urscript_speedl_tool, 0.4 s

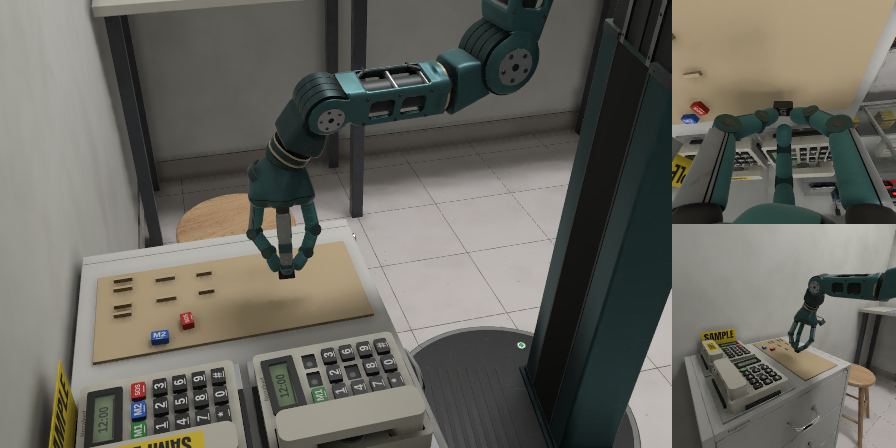R -75 621 768, 4 95 -31, 91 -16 -38, 13, tips 0 -17 153, 15 9 152, -10 6 150. Base. Camera 696, 0 58 81, 100 0 0

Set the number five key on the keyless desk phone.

speedl(in_tool([-0.099, 0.128, 0.015, 0.36, -0.05, 1.14]), a=5)
rq_move(254)
set_thumb([0.000, 0.000, 0.000])
set_index([0.000, 0.000, 0.000])
set_middle([0.000, 0.000, 0.000])
set_base([0.000, 0.000, 0.000])
